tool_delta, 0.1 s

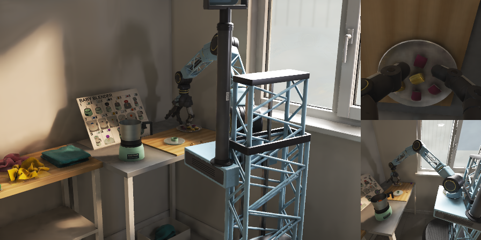R 20 709 2509, 1 100 0, -72 1 69, 31, tips 0 -29 176, 30 125 157, 0 26 178, -30 125 156. Base. Camera 776, 0 27 96, 100 0 0

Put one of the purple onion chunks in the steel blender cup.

R500500502t500500500i500500500m500500500r500500500
